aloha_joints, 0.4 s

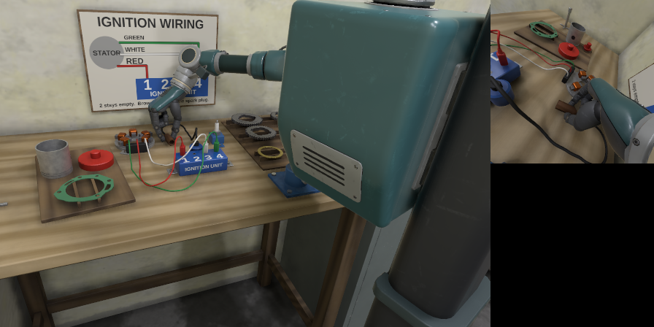R joints 73 15 -77 45 110 -72 -56, 632 9 15, -22 3 -98, 16 99 -1, 5, tips 15 31 124, 15 60 126, 7 44 65, -10 40 58, -21 40 53. Torso joints 659. Base. Camera -172 406 427, 66 -57 -48, -62 -78 8
[1.273, 0.267, -1.351, 0.782, 1.919, -1.250, -0.977, 0.06, 0.015, 0.031, 0.124, 0.015, 0.060, 0.126, 0.007, 0.044, 0.065, -0.010, 0.040, 0.058, -0.021, 0.040, 0.053, 0.659, 0.000, 0.000, 0.000]

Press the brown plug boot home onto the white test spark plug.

[1.277, 0.466, -1.370, 1.152, 1.868, -1.061, -1.003, 0.00, 0.017, 0.045, 0.119, 0.018, 0.046, 0.120, 0.007, 0.045, 0.062, -0.010, 0.041, 0.057, -0.021, 0.041, 0.051, 0.658, 0.000, 0.000, 0.000]
